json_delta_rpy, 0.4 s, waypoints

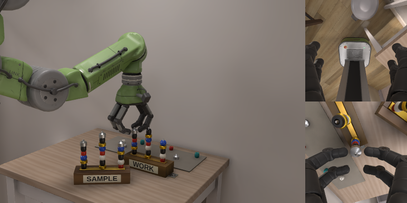R 323 -499 921, -1 0 -100, -42 91 0, 25, tips 18 -20 131, 18 21 131, -18 20 130, -18 -20 131. L 459 -10 987, 0 0 -100, 0 -100 0, 126, tips 18 74 147, 18 -74 147, -18 -74 147, -18 74 147. Base. Camera -658 -377 1253, 96 -18 -23, -18 -98 3

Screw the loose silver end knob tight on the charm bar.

{"right": {"position": {"x": -11.7, "y": 9.4, "z": 0.3}, "rotation": {"roll": -0.1, "pitch": -0.4, "yaw": 49.8}, "grip": 0.19, "thumb": {"thumb_x": 0.0, "thumb_y": 1.1, "thumb_z": 0.0}, "index": {"index_x": 0.0, "index_y": -1.6, "index_z": 0.0}, "middle": {"middle_x": 0.0, "middle_y": -0.9, "middle_z": 0.6}, "ring": {"ring_x": 0.0, "ring_y": 0.1, "ring_z": -0.3}}, "left": {"position": {"x": -0.2, "y": 0.1, "z": 0.1}}, "base": {"forward": 0.1, "left": 0.0, "turn_left": 0.0}}
